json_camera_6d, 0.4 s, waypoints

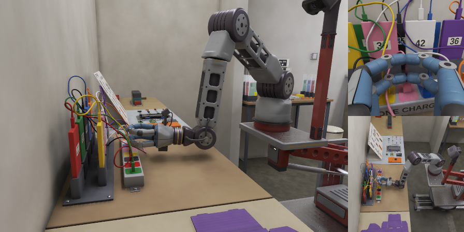R -152 59 796, -99 -4 -11, -10 -20 98, 0, tips 19 -6 131, 18 5 131, -18 8 130, -18 -7 130. Base. Camera 310, 0 -98 -21
{"arm": {"position": [-0.152, 0.059, 0.796], "rotation": [0.058, -0.979, -0.195, -0.096, -0.200, 0.975], "gripper": 0.000, "thumb": [0.019, -0.006, 0.131], "index": [0.018, 0.005, 0.131], "middle": [-0.018, 0.008, 0.130], "ring": [-0.018, -0.007, 0.130]}, "base": [0.000, 0.000, 0.000]}

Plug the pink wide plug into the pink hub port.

{"arm": {"position": [-0.152, 0.061, 0.795], "rotation": [0.060, -0.976, -0.208, -0.088, -0.213, 0.973], "gripper": 0.027, "thumb": [0.019, -0.022, 0.131], "index": [0.018, 0.022, 0.131], "middle": [-0.018, 0.023, 0.131], "ring": [-0.018, -0.026, 0.131]}, "base": [0.000, 0.000, -0.001]}
